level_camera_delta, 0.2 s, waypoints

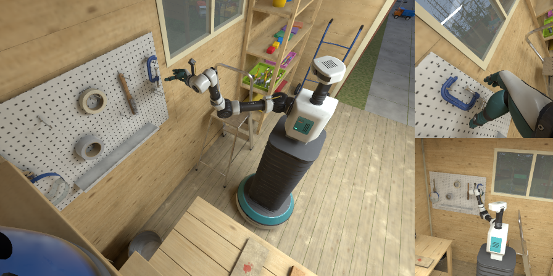R -194 599 942, -95 21 21, 25 17 95, 96, tips 15 -9 124, 21 103 125, 4 103 125, -12 104 122, -28 102 103. Camera 1239, 0 77 64, 100 0 0

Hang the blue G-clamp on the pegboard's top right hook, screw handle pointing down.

R507499496500500500500t499499500i500500500m500500500r500500500l500500500
